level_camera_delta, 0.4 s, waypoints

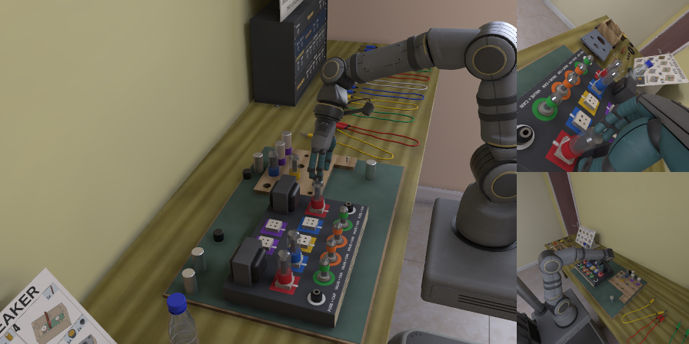R 110 634 942, -1 100 -1, -49 -2 -87, 32, tips 13 17 105, 18 62 106, 4 62 105. Base. Camera 781, -3 55 83, 100 5 0

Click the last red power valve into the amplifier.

R478472565501481498502t500499500i500501500m499501500 B500500500
